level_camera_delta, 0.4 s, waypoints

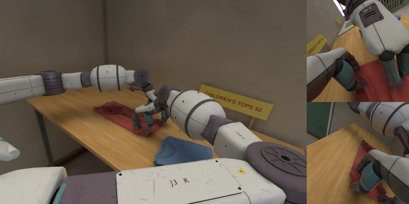R -10 490 676, -1 100 1, -77 -2 64, 43, tips 21 26 153, 30 90 155, 6 90 155. L 59 493 775, 1 100 -2, -91 1 41, 43, tips 21 -26 153, 29 -90 155, 6 -90 154. Base. Camera 1321, 4 44 90, 100 -9 0

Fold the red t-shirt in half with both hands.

R500502500500500500499t500500500i500501500m500501500 L500502500500500500499t500500500i500501500m500499500 B500500500
